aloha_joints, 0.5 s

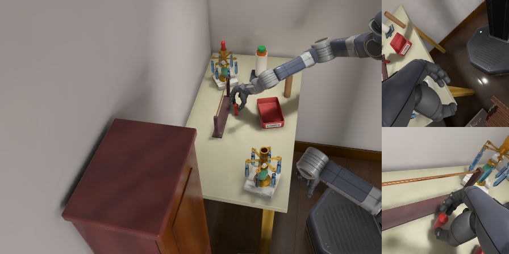R joints 58 55 -88 83 16 -72 101, 582 -351 58, 28 14 -95, 46 -89 0, 32, tips 15 23 124, 24 71 125, 6 71 125, -10 40 66, -21 39 60. L joints 52 70 -84 98 93 -89 -67, 404 169 142, 8 19 -98, 37 91 21, 40, tips 15 -19 124, 23 -74 125, 6 -74 125, -10 -40 66, -21 -39 60. Torso joints 585. Base. Camera 724 829 1215, 5 -68 -73, -99 5 -11
[0.906, 1.214, -1.463, 1.708, 1.629, -1.549, -1.177, 0.42, 0.015, -0.019, 0.124, 0.023, -0.074, 0.125, 0.006, -0.074, 0.125, -0.010, -0.040, 0.066, -0.021, -0.039, 0.060, 1.010, 0.960, -1.540, 1.448, 0.284, -1.262, 1.768, 0.34, 0.015, 0.023, 0.124, 0.024, 0.071, 0.125, 0.006, 0.071, 0.125, -0.010, 0.040, 0.066, -0.021, 0.039, 0.060, 0.585, 0.000, 0.000, 0.000]

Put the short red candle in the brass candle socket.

[0.906, 1.214, -1.463, 1.708, 1.629, -1.549, -1.177, 0.42, 0.015, -0.018, 0.124, 0.023, -0.075, 0.125, 0.006, -0.074, 0.125, -0.010, -0.040, 0.066, -0.021, -0.039, 0.060, 1.008, 0.961, -1.540, 1.447, 0.285, -1.261, 1.769, 0.23, 0.015, 0.028, 0.124, 0.024, 0.065, 0.125, 0.006, 0.067, 0.125, -0.010, 0.040, 0.067, -0.021, 0.039, 0.060, 0.585, 0.000, 0.000, 0.000]
